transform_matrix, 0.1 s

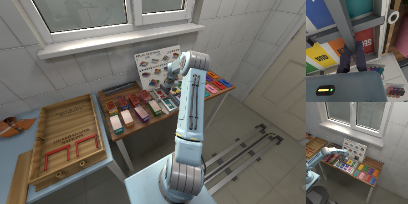R 575 -263 53, -3 23 -97, 1 97 23, 13. Base. Camera 12 147 660, 61 -32 -72, -46 -89 0
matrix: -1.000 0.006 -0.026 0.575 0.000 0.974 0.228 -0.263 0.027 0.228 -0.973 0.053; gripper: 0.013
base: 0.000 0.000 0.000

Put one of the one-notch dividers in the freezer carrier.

matrix: -1.000 0.007 -0.027 0.574 0.000 0.974 0.228 -0.264 0.028 0.228 -0.973 0.049; gripper: 0.000
